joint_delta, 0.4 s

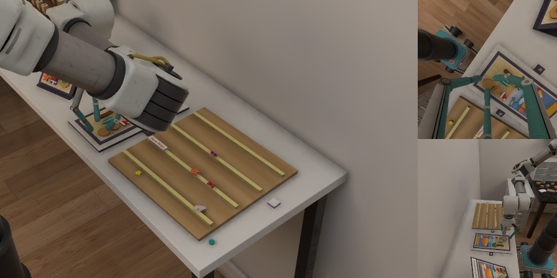R joints 48 9 -93 100 51 -87 83, 361 135 38, -7 3 -100, 98 17 -6, 33, tips 0 -23 200, 20 12 199, -20 11 199. Torso joints 531. Base. Camera -70 -912 925, 45 62 -65, 81 -59 0

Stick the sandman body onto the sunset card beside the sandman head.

R497494514472546517472501t500500500i500500500m500500500 B500500500
